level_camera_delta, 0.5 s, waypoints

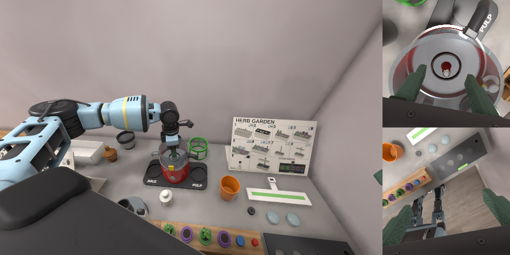R 353 179 83, 0 100 0, 92 0 -40, 110. L -81 458 406, 1 100 0, 18 0 -98, 62. Base. Head 23 38. Camera 1425, 0 61 79, 100 0 0

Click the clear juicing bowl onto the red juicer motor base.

R500500500 L500540500500500500500 B500500500
